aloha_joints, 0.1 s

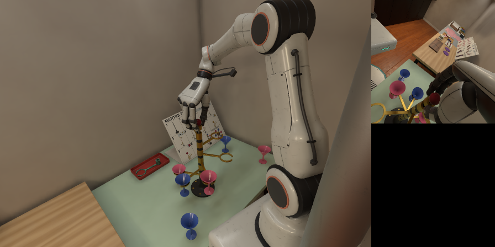R joints 16 16 96 -3 108 -161, 517 -20 380, 0 0 -100, -25 97 0, 23, tips 21 45 176, 33 89 178, 9 89 178, -14 61 79, -31 60 72. Torso joints 576. Base. Camera -106 367 790, 78 -41 -48, -51 -86 -9
[0.273, 0.273, 1.674, -0.059, 1.886, -2.810, 0.17, 0.021, 0.045, 0.176, 0.033, 0.089, 0.178, 0.009, 0.089, 0.178, -0.014, 0.061, 0.079, -0.031, 0.060, 0.072, 0.576, 0.000, 0.000, 0.000]

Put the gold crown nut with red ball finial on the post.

[0.277, 0.280, 1.675, -0.056, 1.892, -2.824, 0.06, 0.022, 0.055, 0.173, 0.033, 0.084, 0.177, 0.009, 0.083, 0.176, -0.015, 0.062, 0.079, -0.031, 0.059, 0.073, 0.576, 0.000, 0.000, 0.000]
